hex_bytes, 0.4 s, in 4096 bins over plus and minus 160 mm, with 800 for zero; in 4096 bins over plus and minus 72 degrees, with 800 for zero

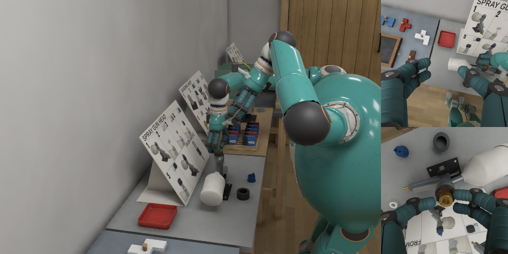R 75 566 1181, -1 100 1, -50 0 -86, 24, tips 0 -21 130, 12 20 130, -12 20 130. L 103 352 984, -57 82 6, 9 -1 100, 43, tips 0 31 145, 12 -30 147, -12 -30 147. Base. Camera 739, -2 37 93, 100 5 0

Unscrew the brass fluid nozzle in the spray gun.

80A80F8017FB804D1ACEF800800800800800800800800800800800800800800800A75800800800800800800800800800800800800
